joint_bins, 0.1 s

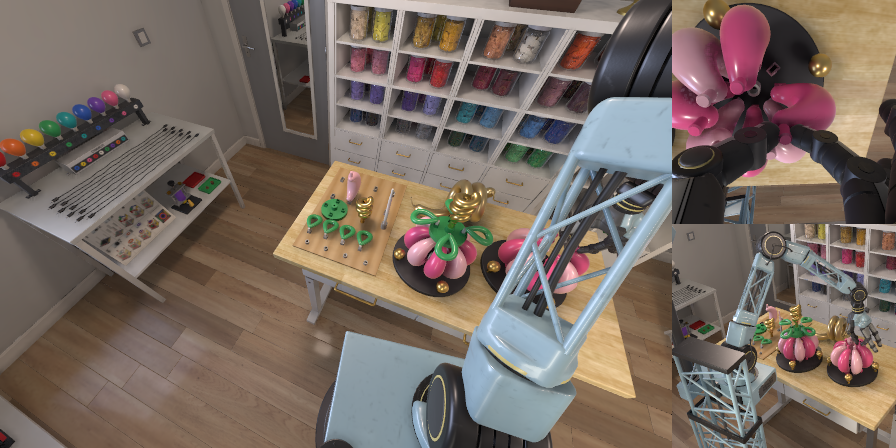R joints 3 32 -41 108 23 47 45, 564 -383 213, -1 -8 -100, -18 -98 8, 6, tips 0 -15 175, 30 95 177, 0 14 177, -30 106 172. Torso joints 635. Base. Camera 13 220 848, 59 14 -79, 22 -97 0

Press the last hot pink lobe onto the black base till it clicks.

129 129 129 128 129 127 128 0 128 128 128 128 128 128 128 128 128 128 128 128 128 128 128 128
